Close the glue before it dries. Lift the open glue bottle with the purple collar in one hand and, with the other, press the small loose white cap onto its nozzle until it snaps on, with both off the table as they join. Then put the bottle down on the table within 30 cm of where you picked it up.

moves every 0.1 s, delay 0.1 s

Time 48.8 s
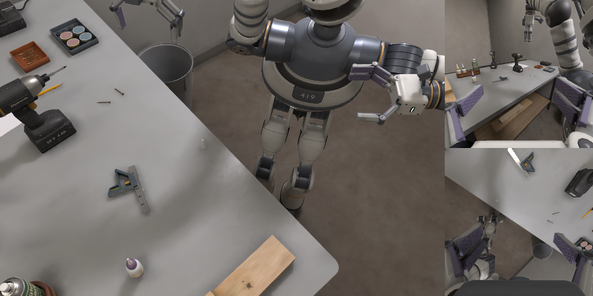C555 R460626416500600500404500528120e517602432 L576647390401508510509495599120e692663409

hold
R500502497499500500500 L498502500
R500505493498500500500 L494504500500501498500
R499512484496500501500 L486508500499501496500
R498519473493500502500 L478513500498502495500e489479479
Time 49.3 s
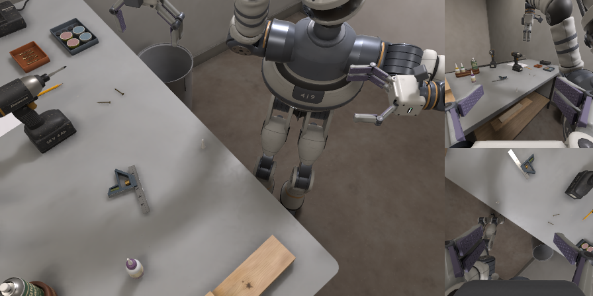C555 R460629413499600497404500528120e518603431 L573649390401511510510495599120e691660407

R498526464491500503500 L471518502498502493500e483476473
R497529458489500503500 L466522503498503492500
R497531455488499503500 L463523503497503491500
R497532455488499504500 L462523502497503491500
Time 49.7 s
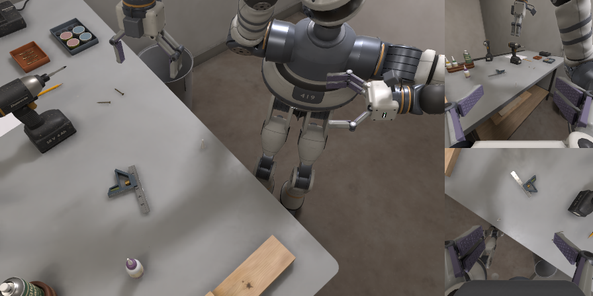C555 R459641396496598483404501527120e522606426 L559657391404522514514497599120e681647394

R498532454487500504500e512512484 L463523503498503491500
R498532454487500504460 L463524502498503491460
R497533454487500504460 L462524502497502491460
R497533454487500504460 L462524502497502491460
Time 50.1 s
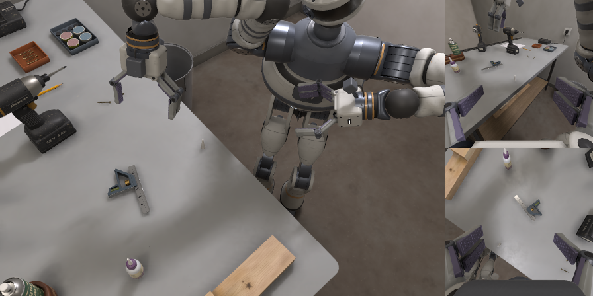C555 R458655377491594466404500527120e526611419 L543667392408535518518499598120e662633383

R497532454487499503500e504514485 L463523502497503491500
R498531454487499504460 L463523502497503491460
R497532453487500504474 L462524502497503491460
R497532454487500504500e495510490 L462524502497503491460
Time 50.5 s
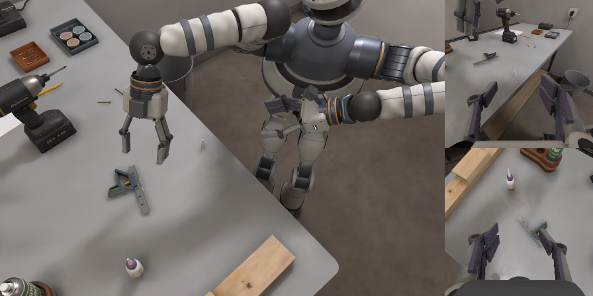C555 R456668358486586450404500527070e526617413 L527677393415548520523500597080e639625377

R497533454487500504500e488504495 L463523502497502491500
R497532455487500503500e480500498 L463523502497502491500
R498531454487499504500e477503496 L462523502497503491500
R498531454487499504500e474508493 L462524502497503491500
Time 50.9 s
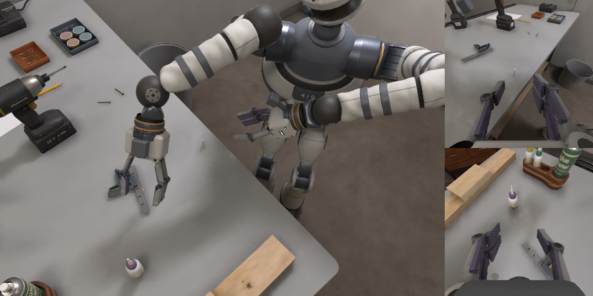C555 R455682339483575436403500526070e519619411 L511687394423560522528500596040e616623377

R498530457488500503500e476513491 L465522502498502492500
R498524462489500503500 L469518502498502493500
R499519472491500503500 L476514501498502495500
R499512481493500502500 L484509500498501497500
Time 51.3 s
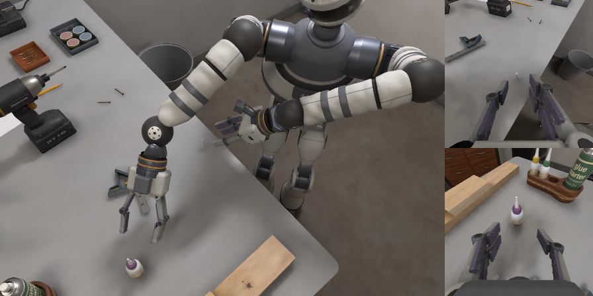C555 R454693323480565426403500526070e511626406 L498695395431568523532500595040e599627380

R499507489 L492505501499500498500
hold
hold
L500500499
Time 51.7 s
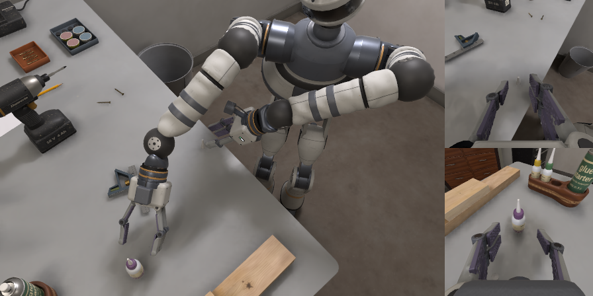C555 R454695320480562424403500526070e509628405 L496696395432570523532500595040e596627381

hold
hold
R500500499 L500501500
R499503495 L497503501
R497508489 L493507502
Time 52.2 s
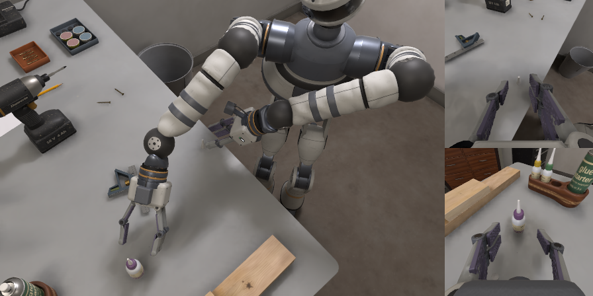C555 R454695320480562424403500526070e509628405 L496697395432570523532500595040e596627381

R495514482 L488513504
R494517477 L485516505
R494517478499499501500 L486516505
R495514482 L488513503
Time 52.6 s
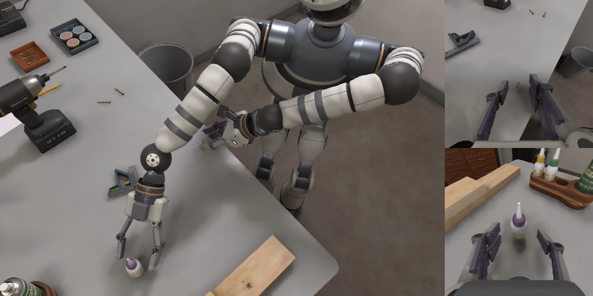C555 R452702311480562424403500526070e504638400 L490703397432570523532500595040e589632382

R497509487499500500500 L491509502
R498506492 L495505502
R499503496 L498502501
hold
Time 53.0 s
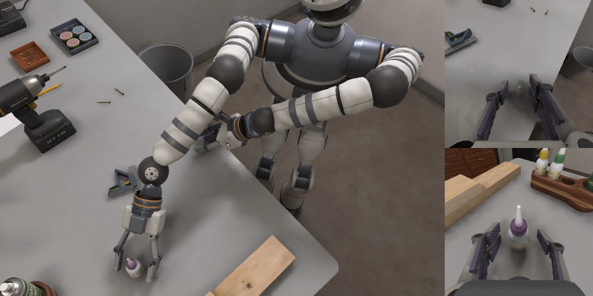C555 R451705307480562424403500526070e502643399 L488705397432570523532500595040e586634382

hold
R500500500500500500460 L500500500500500500468
R500500500500500500460
R500500500500500500460
hold
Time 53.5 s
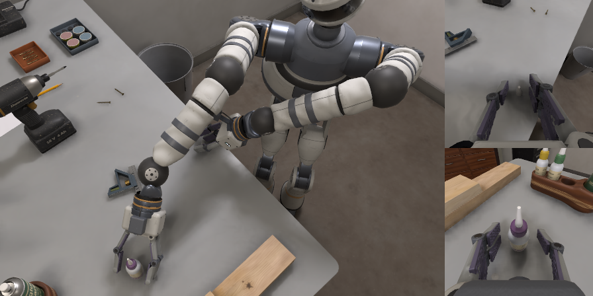C555 R451705307480562424403500526070e502643399 L487706397432570523531500595025e586634382

hold
R500500500500500500466
hold
hold
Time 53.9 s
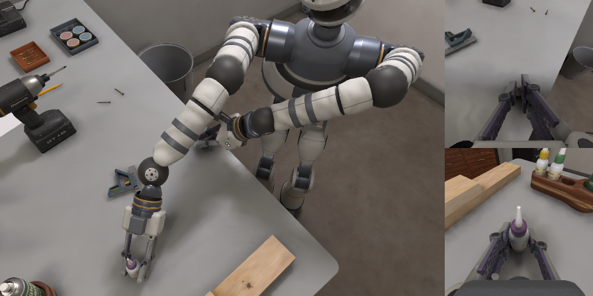C555 R451705307480562424403500526030e502643399 L487705397432570523531500595009e586634382

R500499500
R500496500500500500492 L500498500
R501491501 L501494500
R504483504500498500500 L505488497
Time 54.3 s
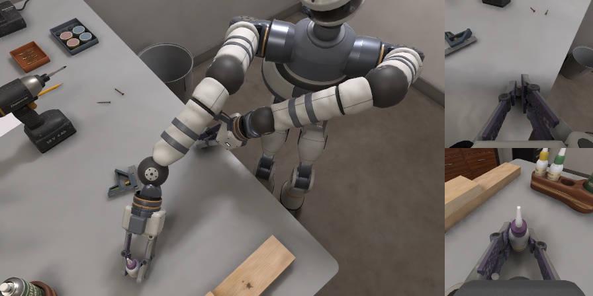C555 R451703307480562424403500526029e503642399 L488704397432570523532500595009e587633383

R508477507500496500500 L511484494
R514474513500494500500 L519478487500499500500
R519475518500492500500e513472512 L525474481e533488490
R523480522501490500500 L530470473501499500500
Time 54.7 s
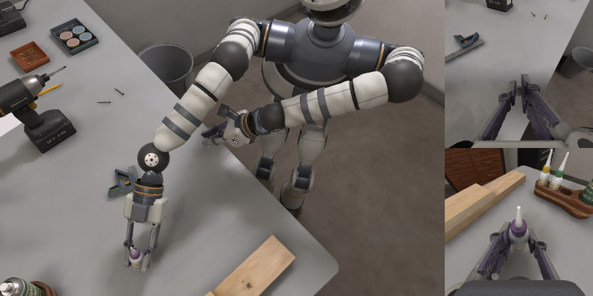C555 R456693312486561422402500518029e506631403 L495696392432570522531500595009e596628381

R526488523501489500500 L533470467
R527497524501488500500 L531472464502499499500
R527499525500488500500 L527470462
R527500526501487499500 L521469462501499499500
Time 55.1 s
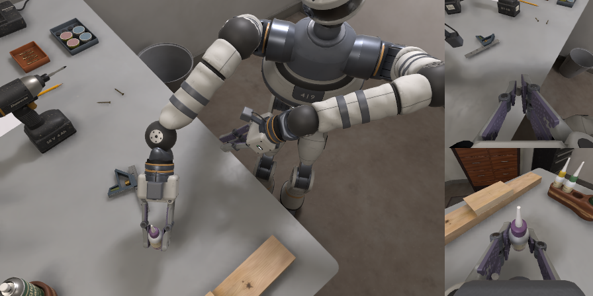C555 R467690323498561421400499502029e510621409 L508683378432570522529498596009e612626376

R528500525501487499500 L515470464501499499500
R527501525501488500500 L508470466502499499500
R527501525501488500500e508488511 L502471468
R527501526501487500500e507490510 L496472469501498500500
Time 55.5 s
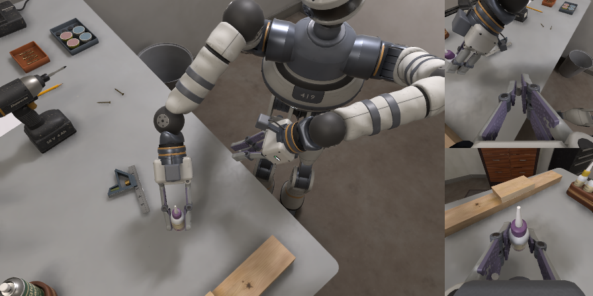C555 R479690333511561422401499485029e513615415 L512670364432570523528496596009e614627375

R527501526500487499500 L493475471501498500500
R527501525500488499500 L491479473501498500500
R527501525501488500500 L492484475
R524501522501489500500 L494489479501499500500
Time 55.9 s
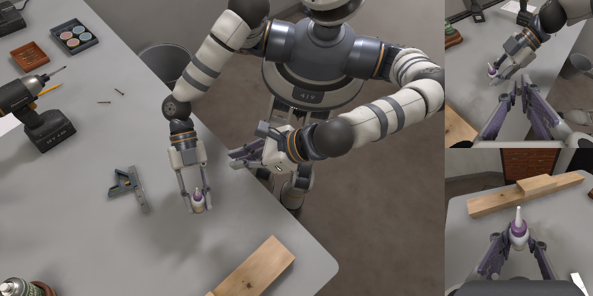C555 R490690344524561425405499469029e516611420 L509661352432570523526494596009e604630376

R520500518501490500500 L495494484501499500500
R514501513500493499500 L496498489
R509501508500496499500 L497499493
R504500504
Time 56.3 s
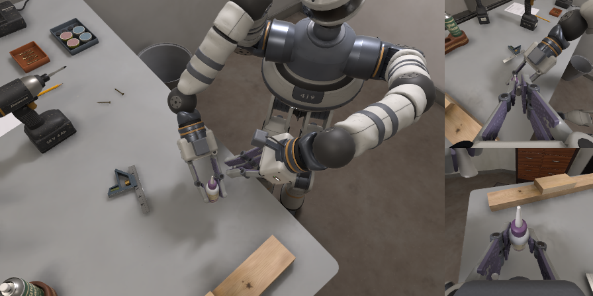C555 R496690349531561428408499460029e516609422 L508660347432569523526493596009e598633376

L499500499
R500500500500499500500
hold
hold
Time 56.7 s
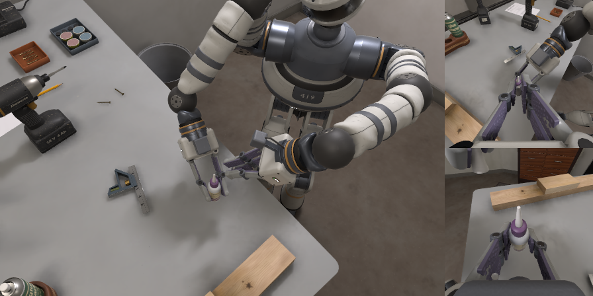C555 R496690350533561428409500458029e516608422 L507660347432569523526493596009e597634376

L494500501499499500500
L488500503498499500497
L480501506498500501500
L477502508498500501500
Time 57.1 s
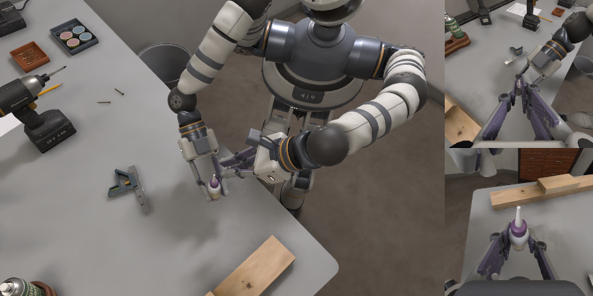C555 R496690350533561428409500458029e516608422 L503660348431570521525495597009e593634378

L480503507498500501500
L487504504498500501500
L494507501
L498509500
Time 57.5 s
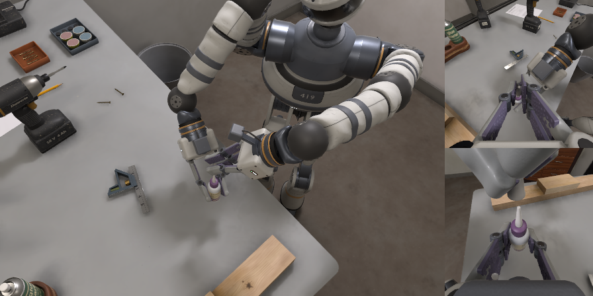C555 R496690350533561428409500458029e516608422 L497662350431570520525498597008e588636380

L500511500
L500512500
L500514500
L500515500
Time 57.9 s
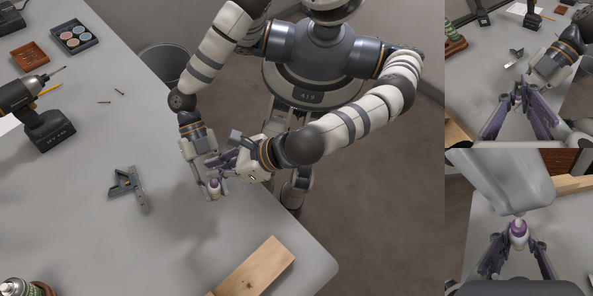C555 R496690350533561428409500458029e516608422 L497667350431569520525498597008e591636378

L501516499e505506493
Re504501498 L501515499e505507494
L500514500
L500516500499500499500
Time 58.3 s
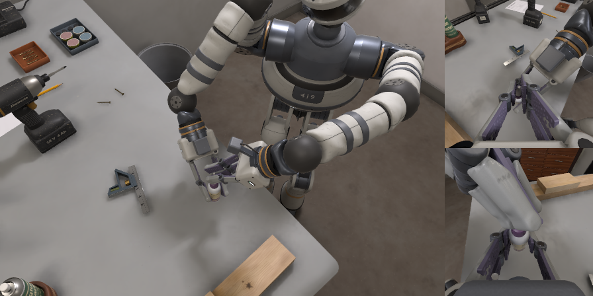C555 R496691350533562429409500458029e516609421 L497672350430569520525498597008e593638376

L500516500499500498500
L500517500
L500517500
L499516500500501497500
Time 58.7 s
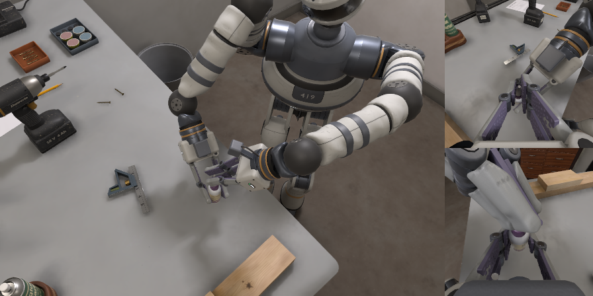C555 R497693350533563429409500458029e516610420 L497674350430568519525498597009e594638375

hold
L499513501
L499507501
L500499501499500498500
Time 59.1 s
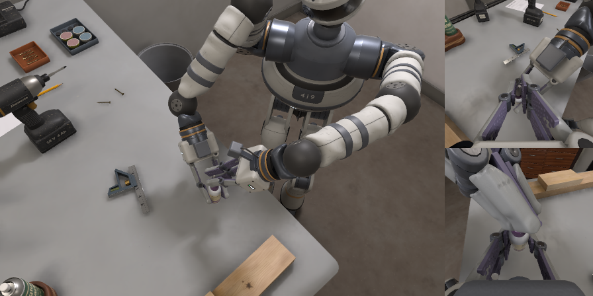C555 R497692350533563429409500458029e516610420 L497674350430569520525497597009e593639375

L499494501499500499500
L499491502
L500494501500500500500
hold
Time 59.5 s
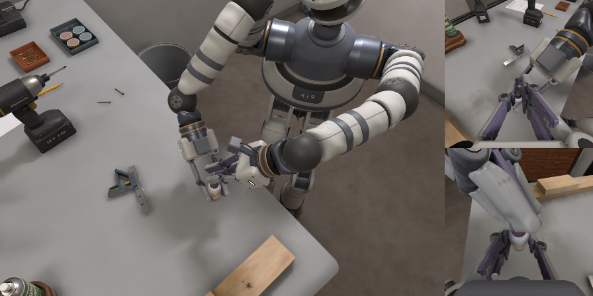C555 R496690350533561428409499458029e517609422 L497670350431570519525498597009e592637377

L500499500
hold
hold
L500498500
L501497499501500501500
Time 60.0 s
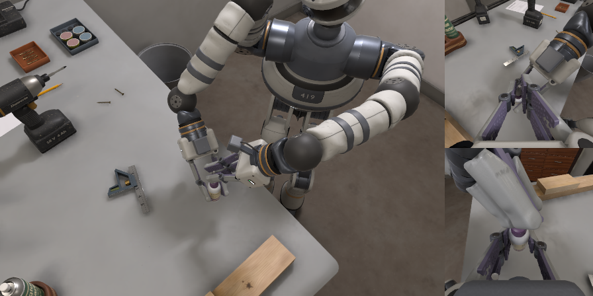C555 R496690350533561428409500458029e517609422 L497670350430569519525498597009e592637377

L501496500502500501500
L500497500502500501500
L500499500
L500502500
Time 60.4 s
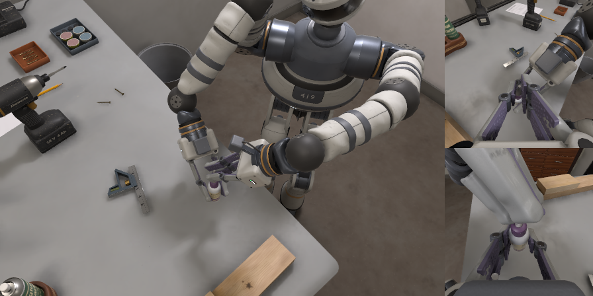C555 R496690350533561428409500458029e517609422 L497668350430568521525496597009e592638377

L500505500
L500508500
L500510500
L500512500
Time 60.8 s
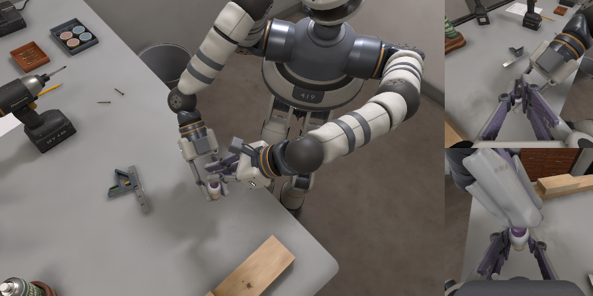C555 R496690350533561428409500458029e517609422 L497671350429568521525496597009e593638376

L500515500
L500518500499501498500
R500494500499500500500 L500520500
L500521500499500497500
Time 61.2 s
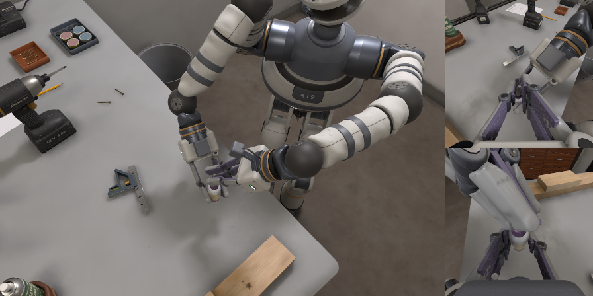C555 R496692350533563429409500458029e516609421 L497673350429567521525496597009e594639375

L500521500
L499520500
hold
L499516501
